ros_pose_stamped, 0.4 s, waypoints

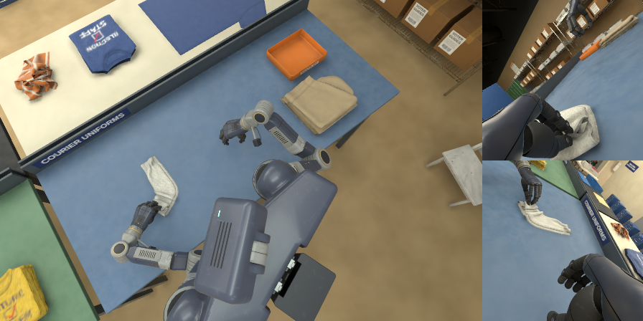R 332 -346 973, 0 0 -100, 79 61 0, 44, tips 15 17 124, 21 76 125, 4 76 125, -13 77 122, -28 79 109. L 477 65 832, 13 -51 -85, -19 83 -52, 0, tips 15 -40 125, 23 -51 126, 4 -52 126, -13 -47 122, -28 -49 110. Base. Camera 44 10 2016, 19 -27 -94, -83 -55 -1
right_pose: {position: {x: 0.3325, y: -0.3462, z: 0.9730}, orientation: {x: -0.443, y: -0.896, z: -0.001, w: 0.002}}
right_gripper: {position: 0.0438}
right_thumb: {thumb_x: 0.0152, thumb_y: 0.0173, thumb_z: 0.1245}
right_index: {index_x: 0.0212, index_y: 0.0759, index_z: 0.1253}
right_middle: {middle_x: 0.0041, middle_y: 0.0763, middle_z: 0.1254}
right_ring: {ring_x: -0.0125, ring_y: 0.0769, ring_z: 0.1221}
right_little: {little_x: -0.0277, little_y: 0.0786, little_z: 0.1089}
left_pose: {position: {x: 0.4766, y: 0.0650, z: 0.8324}, orientation: {x: -0.109, y: 0.956, z: -0.269, w: 0.039}}
left_gripper: {position: 0.0000}
left_thumb: {thumb_x: 0.0152, thumb_y: -0.0405, thumb_z: 0.1253}
left_index: {index_x: 0.0233, index_y: -0.0513, index_z: 0.1260}
left_middle: {middle_x: 0.0041, middle_y: -0.0515, middle_z: 0.1259}
left_ring: {ring_x: -0.0127, ring_y: -0.0469, ring_z: 0.1220}
left_little: {little_x: -0.0277, little_y: -0.0489, little_z: 0.1095}
base: {forward: 0.0000, left: 0.0000, turn_left: 0.000}

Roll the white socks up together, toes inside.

right_pose: {position: {x: 0.3331, y: -0.3455, z: 0.9727}, orientation: {x: -0.443, y: -0.897, z: -0.001, w: 0.002}}
right_gripper: {position: 0.0440}
right_thumb: {thumb_x: 0.0153, thumb_y: 0.0171, thumb_z: 0.1245}
right_middle: {middle_x: 0.0041, middle_y: 0.0762, middle_z: 0.1254}
right_ring: {ring_x: -0.0125, ring_y: 0.0771, ring_z: 0.1221}
right_little: {little_x: -0.0276, little_y: 0.0785, little_z: 0.1089}
left_pose: {position: {x: 0.4786, y: 0.0582, z: 0.8367}, orientation: {x: -0.109, y: 0.960, z: -0.256, w: 0.039}}
left_gripper: {position: 0.0100}
left_thumb: {thumb_x: 0.0154, thumb_y: -0.0325, thumb_z: 0.1242}
left_index: {index_x: 0.0213, index_y: -0.0609, index_z: 0.1261}
left_middle: {middle_x: 0.0035, middle_y: -0.0604, middle_z: 0.1257}
left_ring: {ring_x: -0.0127, ring_y: -0.0591, ring_z: 0.1219}
left_little: {little_x: -0.0286, little_y: -0.0633, little_z: 0.1094}
base: {forward: 0.0001, left: 0.0002, turn_left: 0.000}
